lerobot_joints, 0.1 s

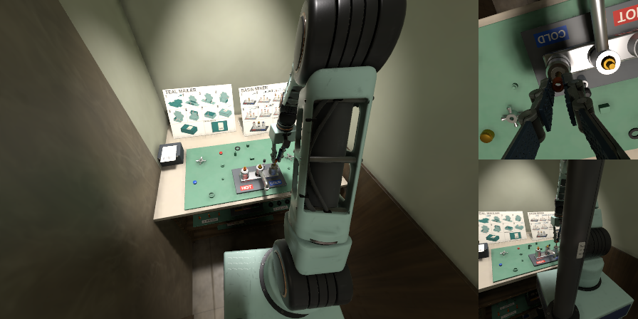R joints -1 27 -13 110 8 44 -24, 481 -81 154, 0 0 -100, -12 99 0, 15. Torso joints 399. Base. Camera -2 129 713, 66 -5 -75, -8 -100 0
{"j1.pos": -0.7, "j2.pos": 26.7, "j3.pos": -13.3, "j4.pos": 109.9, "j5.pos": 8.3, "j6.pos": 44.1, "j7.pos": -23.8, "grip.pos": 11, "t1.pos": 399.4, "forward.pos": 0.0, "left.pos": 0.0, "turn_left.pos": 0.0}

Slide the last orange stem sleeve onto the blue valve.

{"j1.pos": -0.7, "j2.pos": 27.0, "j3.pos": -13.2, "j4.pos": 110.0, "j5.pos": 8.4, "j6.pos": 43.8, "j7.pos": -23.9, "grip.pos": 5, "t1.pos": 399.4, "forward.pos": 0.0, "left.pos": 0.0, "turn_left.pos": 0.0}
